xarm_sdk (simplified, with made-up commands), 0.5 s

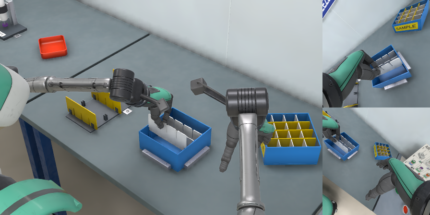R 521 -263 1026, -15 11 -98, 98 18 -13, 96, tips 15 -12 123, 21 106 124, 4 106 125, -13 107 122, -28 104 102. L 589 10 913, 9 0 -100, -99 -7 -9, 0, tips 15 -42 124, 16 -54 126, 7 -45 63, -10 -43 56, -22 -42 50. Base. Camera -129 -658 1739, 57 54 -62, 67 -74 -2
right.set_servo_cartesian([521.3, -262.7, 1026.0, -172.6, -7.8, 99.5])
right.set_gripper_position(850)
right.move_thumb(14.9, -12.0, 123.1)
right.move_index(21.1, 105.7, 124.2)
right.move_middle(4.0, 106.3, 125.3)
right.move_ring(-12.5, 106.7, 121.6)
right.move_little(-28.1, 104.4, 102.2)
left.set_servo_cartesian([588.7, 10.4, 912.9, -175.0, -0.6, -86.3])
left.set_gripper_position(0)
left.move_thumb(15.0, -41.6, 124.2)
left.move_index(16.3, -53.8, 125.6)
left.move_middle(6.7, -45.1, 62.7)
left.move_ring(-10.0, -43.1, 55.6)
left.move_little(-21.9, -41.9, 50.5)
base.move(0.0, 0.0, 0.0)

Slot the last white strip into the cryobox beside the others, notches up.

right.set_servo_cartesian([521.3, -262.9, 1026.0, -172.6, -7.8, 99.5])
left.set_servo_cartesian([588.9, 10.9, 903.2, -175.4, -0.8, -86.2])
left.move_thumb(16.1, -50.4, 121.2)
left.move_index(18.2, -44.8, 122.3)
left.move_middle(6.7, -45.1, 62.5)
left.move_ring(-10.3, -42.5, 55.8)
left.move_little(-21.5, -41.9, 50.4)
